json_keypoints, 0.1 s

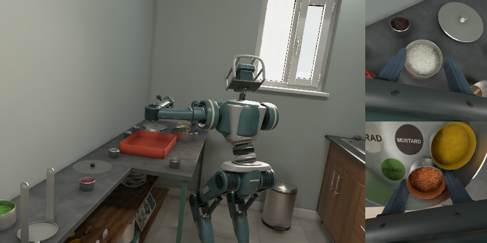R 454 115 45, 0 -1 -100, 95 -32 1, 59. L 494 398 154, 75 16 -64, 21 -98 0, 64. Base. Camera -1479 960 545, 91 -36 -20, -34 -93 10
{"right": {"points": [453.7, 116.4, 165.3, 416.8, 127.6, 45.0, 491.5, 102.5, 45.6]}, "left": {"points": [403.9, 378.8, 231.1, 502.6, 357.1, 153.9, 484.8, 439.1, 153.8]}, "base": [0.0, 0.0, 0.000]}

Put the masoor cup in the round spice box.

{"right": {"points": [452.7, 116.5, 160.5, 419.6, 126.5, 40.3, 486.9, 104.0, 40.8]}, "base": [-0.2, 0.1, 0.000]}
